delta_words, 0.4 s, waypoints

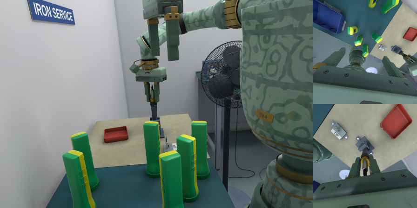R -32 243 818, 0 100 0, -90 0 43, 26. L 12 41 484, 0 100 0, -29 0 96, 110. Base. Camera 400, -2 31 95, 100 7 0

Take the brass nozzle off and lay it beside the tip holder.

R up 1 tipaway 0 open 4 L right 0 B500500500
